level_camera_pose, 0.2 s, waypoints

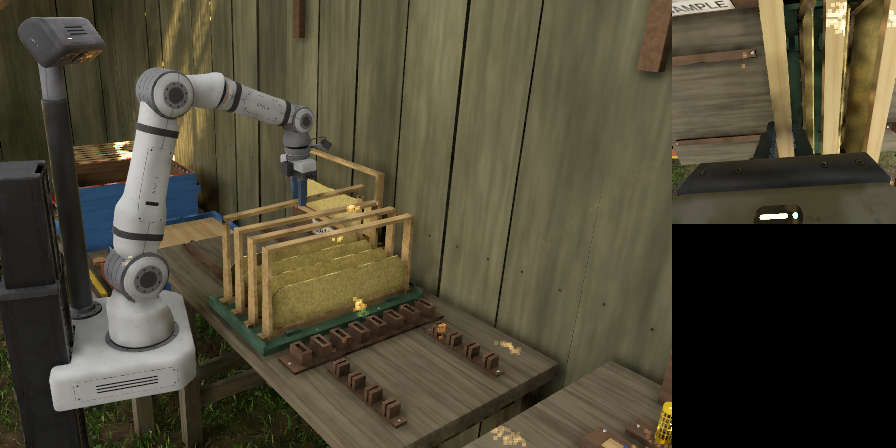R -85 480 1488, 4 100 3, 59 0 -81, 22. Base. Camera 748, 1 34 94, 100 -3 0
R479620622504600503559500419022 B500500500

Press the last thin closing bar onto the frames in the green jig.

R478622621504600503559500419000
